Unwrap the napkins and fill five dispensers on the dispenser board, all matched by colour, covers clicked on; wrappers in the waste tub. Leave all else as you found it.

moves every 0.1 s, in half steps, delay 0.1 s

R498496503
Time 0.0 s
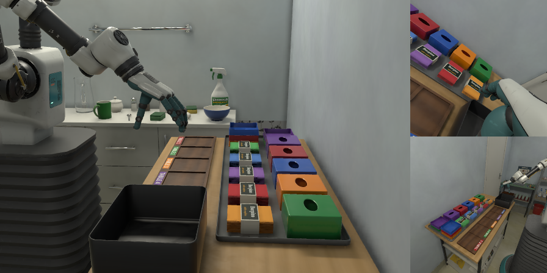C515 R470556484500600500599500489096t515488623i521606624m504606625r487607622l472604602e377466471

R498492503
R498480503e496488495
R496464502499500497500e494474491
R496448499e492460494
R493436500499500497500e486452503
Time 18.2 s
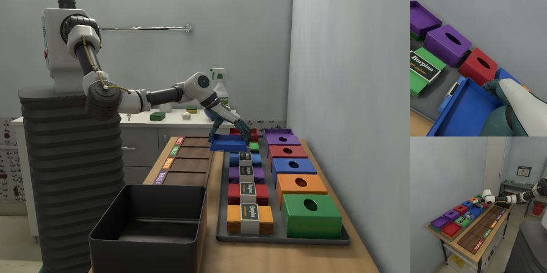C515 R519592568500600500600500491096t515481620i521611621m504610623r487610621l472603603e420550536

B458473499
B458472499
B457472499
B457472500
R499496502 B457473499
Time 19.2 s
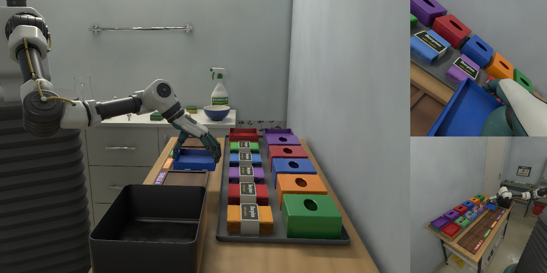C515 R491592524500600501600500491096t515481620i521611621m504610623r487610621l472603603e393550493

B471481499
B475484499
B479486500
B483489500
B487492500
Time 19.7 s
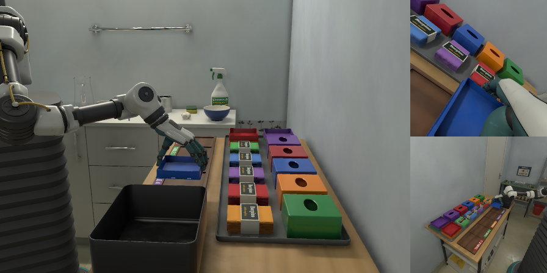C515 R481592510500600501600500491096t515481620i521611621m504610623r487610621l472603603e383550478

Rt497508502i500492503m500496501r501492502 B492495500
hold
hold
hold
R501532498
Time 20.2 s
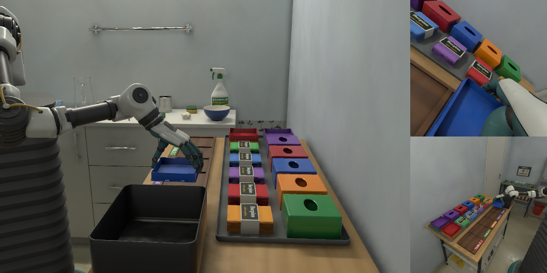C515 R479592506500600500600500491096t515481620i521612621m504610623r488609621l472603603e381550474

R499568494500498500500
R499584494500496500500
R501568496
R498540499
hold
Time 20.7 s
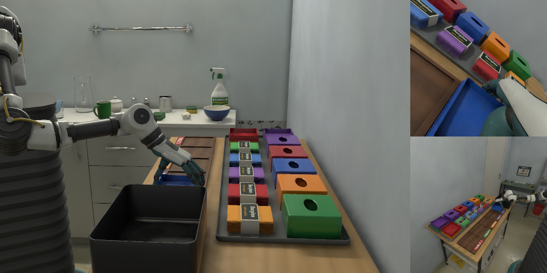C515 R480607505500600500600500493096t515481620i521612621m504610623r488609621l472603603e378559482

R499498502
hold
hold
R499498502
R498502499498500499500
R497506498
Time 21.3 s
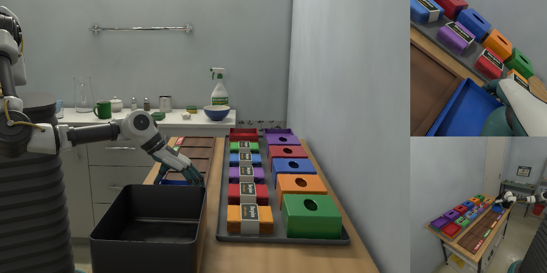C515 R480609505500600500600500493096t515481620i521612621m504610623r488609621l472603603e377560483

R497508501
R498508503
R499504502
hold
hold
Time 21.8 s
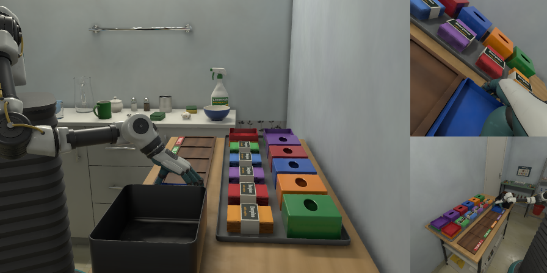C515 R479611504501600500600499493096t515481620i521612621m504610623r488609621l472603603e377562484

hold
Rt498504501i500496502m500498501r500496501
Rt501500500i500500501m500500501r500500501
Rt500498499i500502499m500502499r500502499l500502498
Rt498496498i500503497m500504497r500504497l500504497
Rt500492494i500508493m500511491r500511492l500512491
R499500502500500500500t502490493i500510490r500508494l500512491
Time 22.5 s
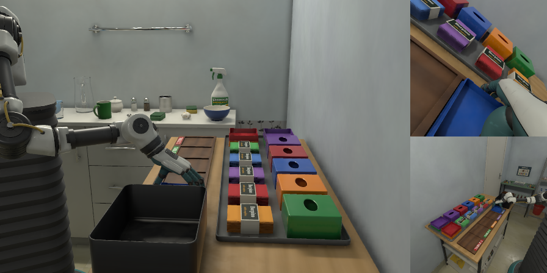C515 R479611504501600500600499493096t515477618i521614620m504614621r487613619l472606600e377561484

Rt499494495i500510491m500507495r500508494l499510492
Rt499499499i500502498
R499480504t499502501
R501452506500504500500l500501499
R505434511500512500500
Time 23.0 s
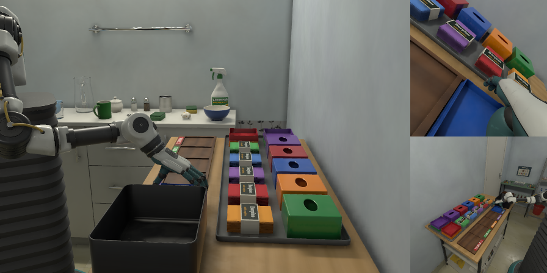C515 R480609505501600500600499493096t515471613i521623613m504623615r487623611l471618591e377561483

R512434522500524500500
R518446531500532500500
R522460536499536502500
R519470532501534503500
R515476527501528503500
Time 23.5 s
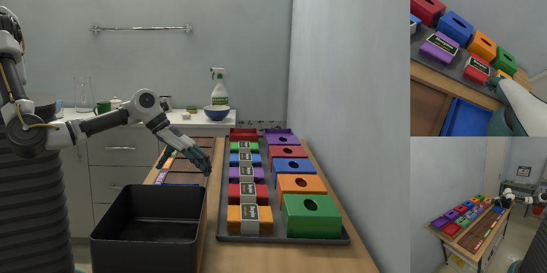C515 R484596511500600500595500468096t515471613i521622614m504623615r487623611l471619590e383564492

R509484516499518502500
hold
R499496502
hold
hold
